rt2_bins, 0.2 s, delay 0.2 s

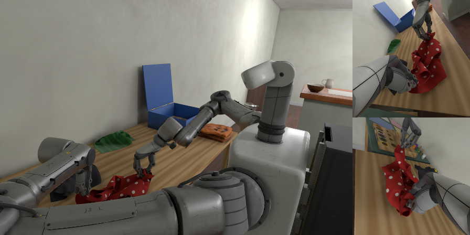R 532 -102 871, -1 1 -100, 73 68 0, 1, tips 17 43 133, 24 60 136, 5 60 137, -12 52 131. L 595 161 904, -1 0 -100, -44 90 0, 0, tips 18 -47 134, 27 -55 136, 5 -50 135, -11 -52 131. Base. Camera -12 620 1426, 47 -83 -31, -86 -51 7

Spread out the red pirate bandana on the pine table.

0 136 124 152 124 131 128 255 128 128 128 128 128 128 128 128 128 128 128 128 126 124 147 131 131 140 255 128 128 128 128 128 128 128 128 128 128 128 128 128 128 128
